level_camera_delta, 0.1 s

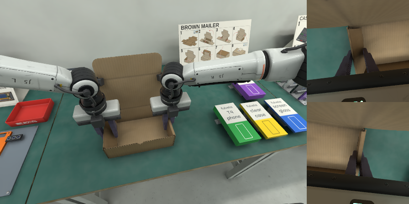R 58 492 313, 2 100 1, 98 -2 20, 9. L -168 478 264, 1 100 1, 98 -1 20, 34. Base. Camera 518, 0 74 67, 100 0 0

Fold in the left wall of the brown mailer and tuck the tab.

R505510501500500495491 L494504499499500501499 B500500500
